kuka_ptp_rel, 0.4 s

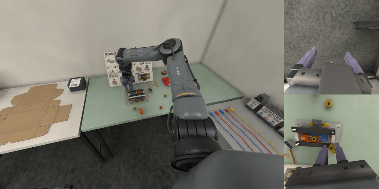R joints -10 109 -13 79 -70 23 138, 339 -699 891, 0 0 -100, 82 57 0, 27. L joints 27 -12 -37 83 18 -114 22, 488 -49 775, 0 0 -100, 0 -100 0, 94. Torso joints 309. Base. Head -84 44. Camera 169 -82 1446, 8 -72 -69, -99 -10 0

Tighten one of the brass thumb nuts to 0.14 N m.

R: PTP_REL {A1 -3.01, A2 6.32, A3 -6.23, A4 2.75, A5 10.40, A6 6.00, A7 -42.96}
L: PTP_REL {A1 -0.03, A2 0.00, A3 0.00, A4 -0.05, A5 0.00, A6 0.07, A7 -0.01}
